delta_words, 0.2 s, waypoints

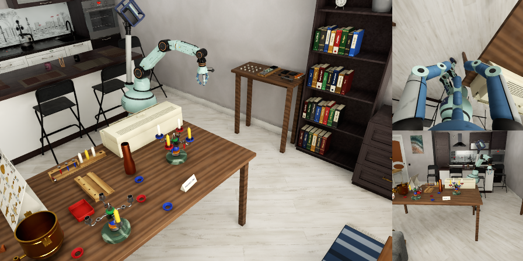R 9 924 2294, 1 100 -1, -75 0 -66, 30, tips 0 -23 146, 20 11 146, -20 11 146. Base. Camera 1230, -3 52 85, 100 6 0

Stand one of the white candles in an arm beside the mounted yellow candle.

R right 1 down 1 tipaway 0 close 1t500500500i500500500m500500500 B465500533
